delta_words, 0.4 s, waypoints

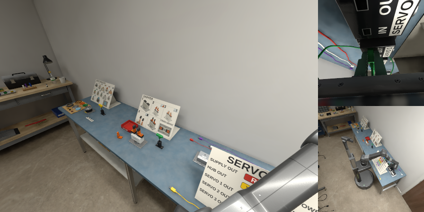R 608 694 345, -56 72 41, -59 0 -81, 12. Base. Camera 755, 0 50 87, 100 0 0

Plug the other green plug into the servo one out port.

R left 1 tipnear 1 tipright 1 open 13
